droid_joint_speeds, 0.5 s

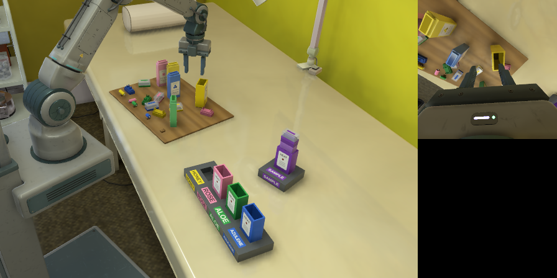R joints 0 36 1 85 -1 58 -30, 634 3 153, 1 0 -100, 52 -85 1, 51. Torso joints 514. Base. Camera -377 -1025 886, 59 55 -59, 70 -71 4

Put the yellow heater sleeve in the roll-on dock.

[0.06, 0.09, -0.01, -0.08, 0.00, -0.02, -0.05, 0.54, 0.000, 0.000, 0.000, 0.000]
